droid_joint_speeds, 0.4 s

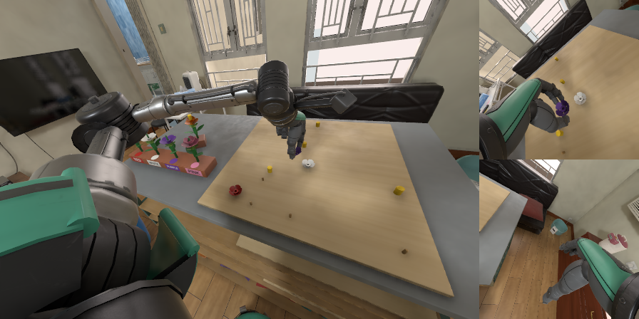R joints 123 73 -67 108 88 -98 34, 482 -323 1134, 0 0 -100, 100 0 0, 96, tips 15 -12 123, 21 106 124, 4 106 125, -13 107 122, -28 104 102. L joints 122 71 -98 130 64 -83 76, 497 238 942, 2 0 -100, -96 -28 -2, 33, tips 17 -22 125, 24 -71 126, 6 -70 125, -10 -41 62, -21 -40 56. Torso joints 164. Base. Head 45 30. Camera 165 64 1216, 49 61 -62, 69 -71 -16

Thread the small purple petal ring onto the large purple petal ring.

[0.00, 0.00, 0.00, 0.00, 0.00, 0.00, 0.00, 0.00, 0.000, 0.000, 0.000, 0.000, 0.000, 0.000, 0.000, 0.000, 0.000, 0.000, 0.000, 0.000, 0.000, 0.000, 0.000, -0.02, 0.57, 0.16, -0.23, 0.18, 0.24, -0.87, 0.81, -0.004, 0.000, -0.002, 0.000, 0.000, 0.000, 0.000, 0.000, 0.000, 0.000, 0.000, 0.000, 0.000, 0.000, 0.000, 0.000, 0.000, 0.000, 0.000, 0.00, 0.00]
